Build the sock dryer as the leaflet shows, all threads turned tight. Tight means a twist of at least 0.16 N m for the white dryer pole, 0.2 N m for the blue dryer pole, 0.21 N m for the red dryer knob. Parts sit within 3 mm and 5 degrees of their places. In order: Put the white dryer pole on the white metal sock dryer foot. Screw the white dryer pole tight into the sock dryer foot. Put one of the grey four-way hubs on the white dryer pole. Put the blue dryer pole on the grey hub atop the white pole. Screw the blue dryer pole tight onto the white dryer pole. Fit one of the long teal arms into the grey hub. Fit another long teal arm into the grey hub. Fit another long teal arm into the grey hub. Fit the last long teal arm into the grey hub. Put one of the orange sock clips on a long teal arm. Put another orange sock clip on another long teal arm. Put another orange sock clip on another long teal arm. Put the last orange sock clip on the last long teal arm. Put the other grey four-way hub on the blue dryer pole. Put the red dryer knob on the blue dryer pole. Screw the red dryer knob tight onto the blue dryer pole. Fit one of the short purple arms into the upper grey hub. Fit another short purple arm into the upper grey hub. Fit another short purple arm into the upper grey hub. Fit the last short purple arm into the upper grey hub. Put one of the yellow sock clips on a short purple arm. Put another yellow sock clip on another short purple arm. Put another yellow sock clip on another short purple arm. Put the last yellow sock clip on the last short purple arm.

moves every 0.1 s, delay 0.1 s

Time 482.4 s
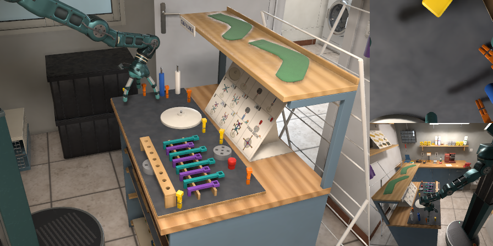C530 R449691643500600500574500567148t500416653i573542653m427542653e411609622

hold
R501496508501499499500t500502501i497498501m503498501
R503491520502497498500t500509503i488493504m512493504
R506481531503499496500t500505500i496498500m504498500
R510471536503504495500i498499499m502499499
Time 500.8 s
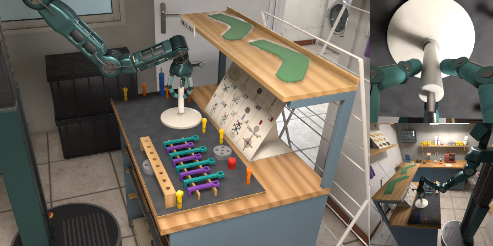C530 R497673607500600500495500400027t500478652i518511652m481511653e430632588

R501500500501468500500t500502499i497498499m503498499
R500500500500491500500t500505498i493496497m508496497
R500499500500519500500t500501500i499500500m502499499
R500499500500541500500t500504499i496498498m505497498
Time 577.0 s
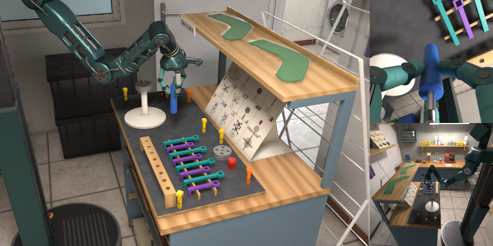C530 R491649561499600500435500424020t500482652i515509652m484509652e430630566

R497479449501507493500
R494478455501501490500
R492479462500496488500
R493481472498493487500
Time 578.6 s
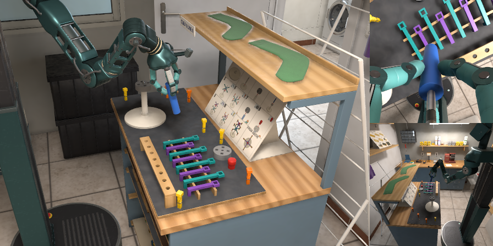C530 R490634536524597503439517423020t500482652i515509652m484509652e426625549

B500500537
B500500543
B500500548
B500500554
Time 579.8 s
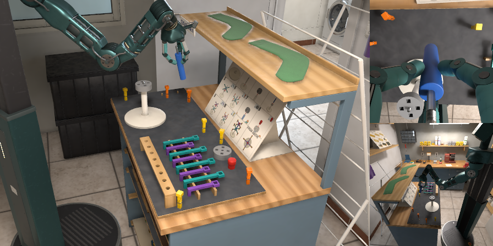C530 R493634612519597515488517402020t500482652i515509652m484509652e431625590

Rm511492494 B500500585
Rm511492494 B500500587
Rm511492494 B500500588
Rm511492494 B500500588
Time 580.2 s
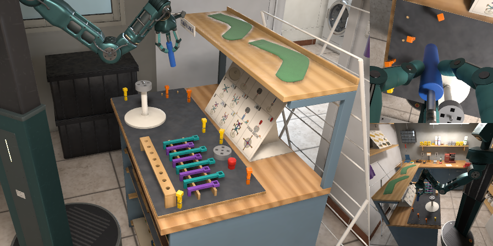C530 R480634645514597519513517402020t500482652i515509652m484509652e426625608

Rm511492494 B500500586
Rm511492494 B500500585
Rm511492494 B500500584
Rm511492494 B500500581
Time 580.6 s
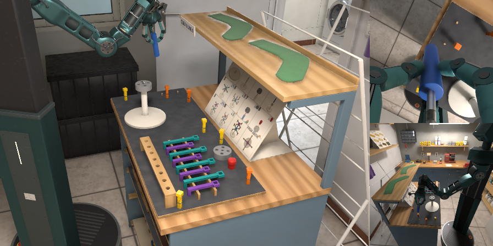C530 R460634674509597522537517409020t500482652i515509652m484509652e416625625

Rm511492494 B500500578
Rm511492494 B500500575
Rm511492494 B500500571
Rm511492494 B500500566
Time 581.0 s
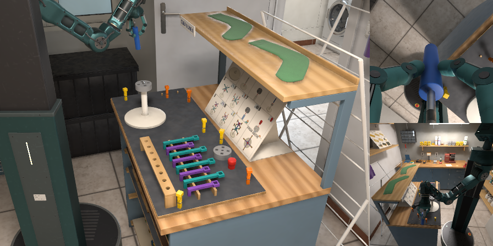C530 R439634693505597523554517418020t500482652i515509652m484509652e408625634

Rm511492494 B500500561
Rm511492494 B500500557
R501499499m511492494 B500500551
Rm511492494 B500500545
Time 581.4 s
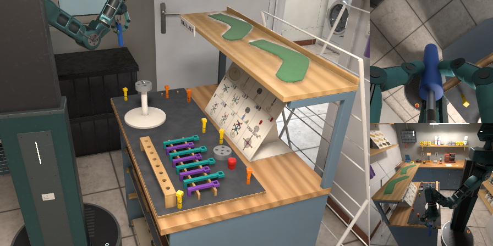C530 R415634706500597524569517430020t500482652i515509652m484509652e394625644

Rm511492494 B500500539
Rm511492494 B500500533
Rm511492494 B500500526
Rm511492494 B500500519
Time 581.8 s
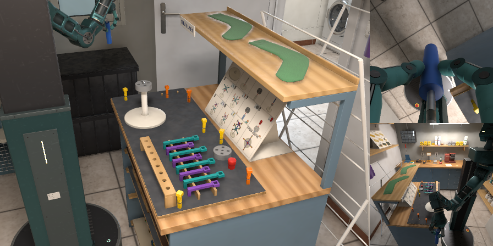C530 R402634712498597524576517437020t500482652i515509652m484509652e387625648

R501500499m511492494 B500500512
Rm511492494 B500500506
Rm511492494 B497500501
Rm511492494 B490500500
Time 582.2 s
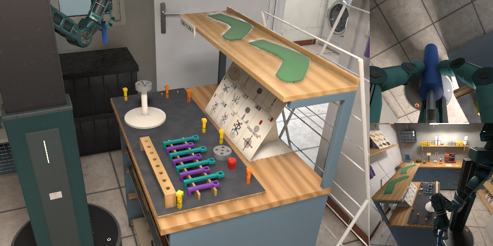C530 R399634712497597524578517439020t500482652i515509652m484509652e386625648

Rm511492494 B481500500
Rm511492494 B472500500
Rm511492494 B464500500
Rm511492494 B457500500
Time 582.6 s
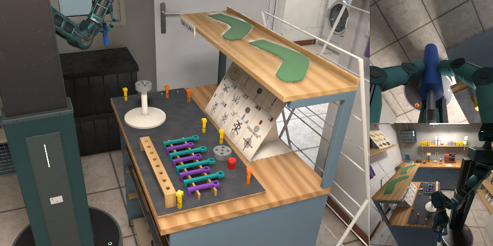C530 R403634703497597524577517439020t500482652i515509652m484509652e390625638

Rm511492494 B450500500
Rm511492494 B444500500
Rm511492494 B439500500
Rm510492494 B435500500
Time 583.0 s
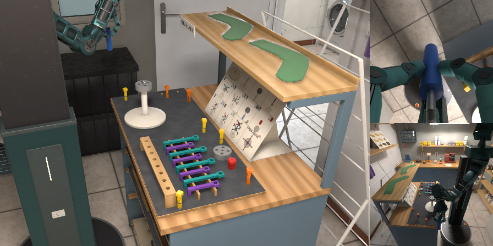C530 R412634681497597524577517439020t500482652i515509652m484509652e399625617

Rm510491494 B431500500
Ri488492493m510491494 B429500500
Rm510492494 B428500500
Rm510491495 B428500500
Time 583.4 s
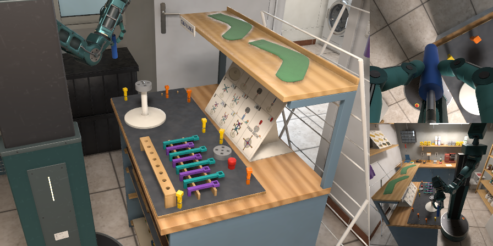C530 R423634653497597524577517439020t500482652i515509652m484509652e410625589

Rm510491495 B428500500
Rm510491495 B430500500
Rm511491494 B434500500
Rm511491494 B438500500
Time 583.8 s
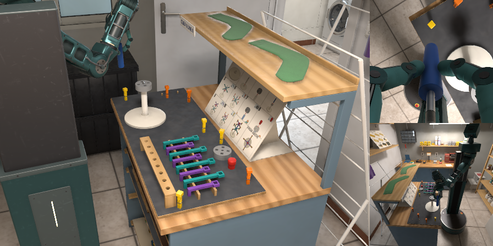C530 R433634628497597524577517439020t500482652i515509652m484509652e418625568

Rm510491494 B443500500
Ri488493494m510491494 B449500500
Rm510491494 B456500500
Rm510491494 B463500500
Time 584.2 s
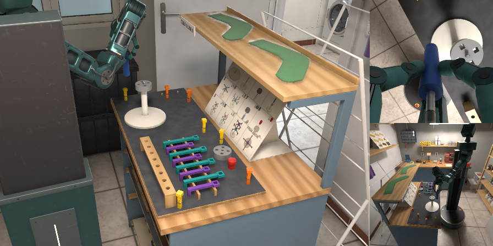C530 R442634606497597524577518439020t500482652i515509652m484509652e427625545

Rm510491494 B471500500
Rm510491494 B478500500
Rm510491494 B487500500
Rm510491494
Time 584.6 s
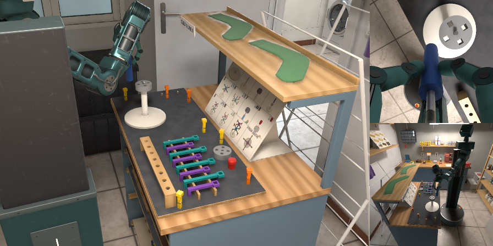C530 R446634595497597524577518439020t500482652i515509652m484509652e432625531

Rm510491494
Rm510491494
Rm510491494
Rm510491494
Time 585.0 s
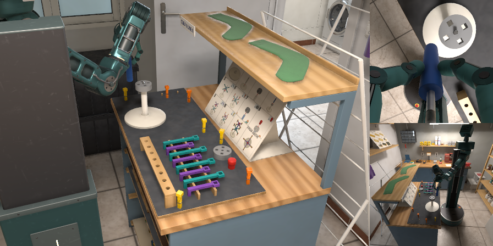C530 R446634596497597524577517439020t500482652i515509652m484509652e432625531

Rm510491494
Rm510491494
Rm510491494
Rt500510495m510491494
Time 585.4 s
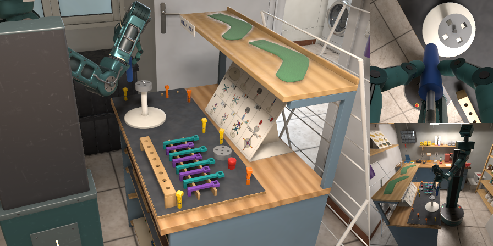C530 R446634595497597524577517439020t500482652i515509652m484509652e432625531

Rm510491494
Rm510491494
R503499504497501500500m510491494
R508498511494503501500m510491494
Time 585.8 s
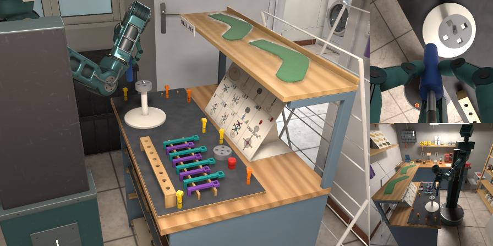C530 R446634596497597522577516438020t500482652i515509652m484509652e433624532

R514495519490504501500m510491494
R519494524488503500500m510491494
R521493524489497499500m510491494
R520493520491491498500m510491494
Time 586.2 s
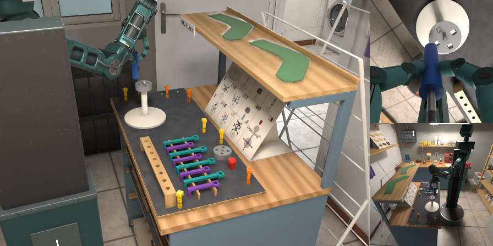C530 R453632605497600507576507435020t500482652i515509652m484509652e437610542

R515495511495488497500m510491494
R508500503498488497500m510491494
R503507498499491498500i489492494m510491494
R500512498499494499500i489492494m510491494
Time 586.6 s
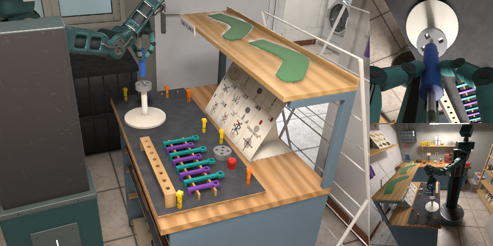C530 R458632607500600501585500448020t500482652i515509652m484509652e439599547

R500511499i489492494m510491494
Ri489492494m510491494
R500501500i489492494m510491494
Ri489492494m510491494
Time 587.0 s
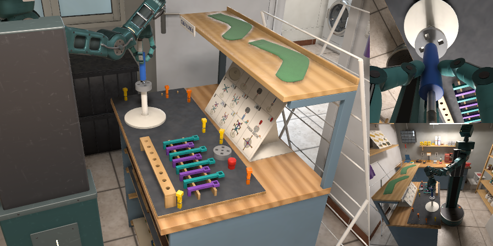C530 R458635607500600500587500450020t500482652i515509652m484509652e439600546

Ri489492494m510491494
Ri489492494m510490494
R500500500i489492494m510490494
R501502499i489493494m510490494
R501504499i489493494m510490494
R500504499i489493494m510490494
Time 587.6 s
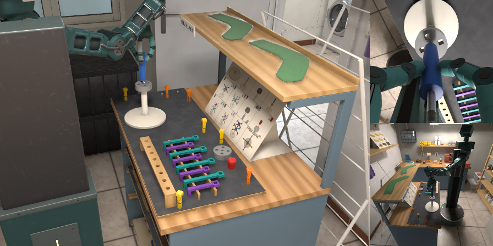C530 R458636607500600500587500450020t500482652i515509652m484509652e439601546

R500503499i489493494m510490494
R500503500i489493494m510490494
R500504500i489493494m510490494
R500505500i489493494m510490494
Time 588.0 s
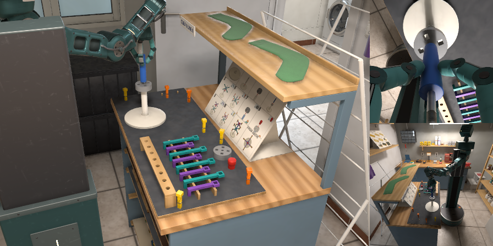C530 R458638607500600500587500450020t500482652i515509652m484509652e439602546

R500505500i489493494m510490494
Ri489493494m510490494
Rt500509496i489493494m510490494
Ri489493494m510490494
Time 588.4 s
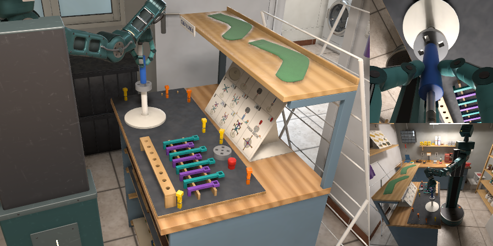C530 R458639607500600500587500450020t500482652i515509652m484509652e439602546

Ri489493494m510490494
R500501499500505500500i489493494m510491494
R500501499500522500500i490493494m509491494
R500501499500537500500i490493495m509491495
